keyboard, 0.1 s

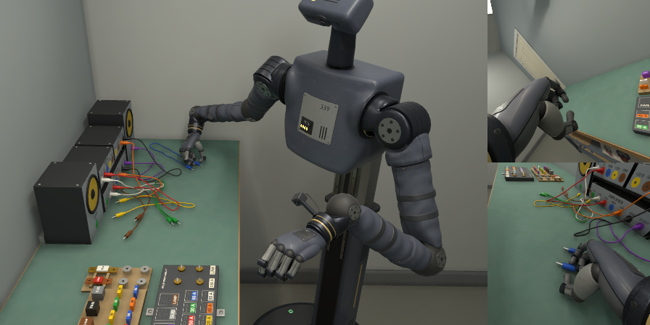R -166 933 1661, 36 88 -32, -67 0 -74, 9, tips 18 29 106, 18 64 107, 6 43 74, -10 40 66, -21 39 59. L 67 666 710, -44 82 -37, 62 58 53, 9, tips 18 -30 106, 18 -65 108, 7 -43 74, -10 -40 66, -21 -39 59. Base. Camera 929, 1 48 88, 100 -2 0

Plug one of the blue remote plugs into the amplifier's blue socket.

R> index 0 1 1
